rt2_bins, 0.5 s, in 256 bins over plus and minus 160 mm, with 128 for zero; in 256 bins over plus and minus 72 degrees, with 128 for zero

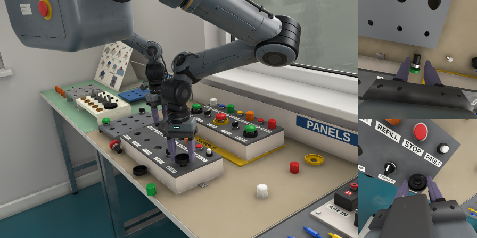R 204 -125 92, -1 0 -100, 43 -90 0, 49. L 448 221 54, -1 -1 -100, 98 -22 -1, 38. Base. Camera -474 -803 601, 66 66 -37, 67 -73 -10

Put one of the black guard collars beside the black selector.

0 128 128 124 128 128 128 150 128 128 128 128 128 128 153 128 128 128
